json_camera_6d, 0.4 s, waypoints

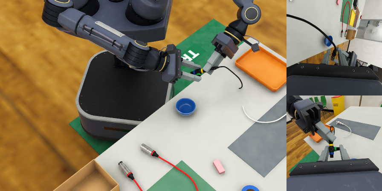R 180 -76 1513, 90 25 35, -4 86 -51, 35. L 219 -88 1509, -58 81 10, -42 -20 -88, 25. Camera 1284, -4 -61 -79
{"right": {"position": [0.180, -0.076, 1.513], "rotation": [0.426, -0.446, -0.787, -0.044, 0.859, -0.511], "gripper": 0.035}, "left": {"position": [0.219, -0.088, 1.509], "rotation": [0.695, 0.555, -0.457, -0.424, -0.198, -0.884], "gripper": 0.025}}

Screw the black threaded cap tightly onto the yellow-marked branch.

{"right": {"position": [0.181, -0.076, 1.512], "rotation": [0.426, -0.443, -0.789, -0.046, 0.860, -0.508], "gripper": 0.019}, "left": {"position": [0.219, -0.087, 1.509], "rotation": [0.877, 0.480, -0.011, -0.272, 0.476, -0.836], "gripper": 0.025}}
